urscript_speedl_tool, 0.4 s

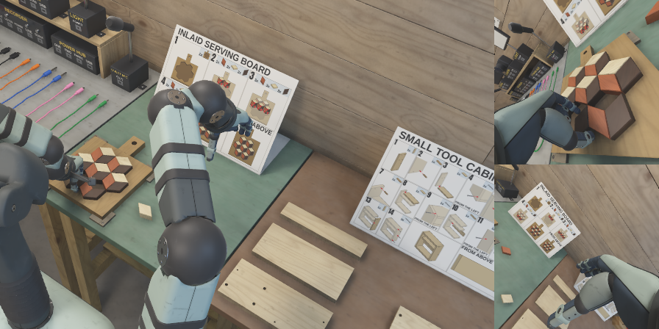R 32 730 731, 0 100 0, 53 0 85, 81, tips 13 -10 103, 18 89 104, 3 90 105, -11 90 102. L -344 1112 917, 0 100 1, -1 1 -100, 23, tips 12 -15 104, 13 -64 105, 5 -36 57, -9 -34 51. Base. Camera 1145, 8 73 68, 99 -10 0

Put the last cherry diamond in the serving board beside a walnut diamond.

speedl(in_tool([0.000, 0.000, 0.000, 0.00, 0.00, 0.00]), a=5) # right
rq_move(0) # right
set_thumb([0.000, 0.000, 0.000]) # right
set_index([0.000, 0.000, 0.000]) # right
set_middle([0.000, 0.000, 0.000]) # right
set_ring([0.000, 0.000, 0.000]) # right
speedl(in_tool([-0.001, 0.000, -0.005, 0.00, 0.00, 0.00]), a=5) # left
rq_move(180) # left
set_thumb([0.000, 0.000, 0.000]) # left
set_index([0.000, 0.000, 0.000]) # left
set_middle([0.000, -0.001, 0.004]) # left
set_ring([0.000, 0.000, 0.005]) # left
set_base([0.000, 0.000, 0.000])
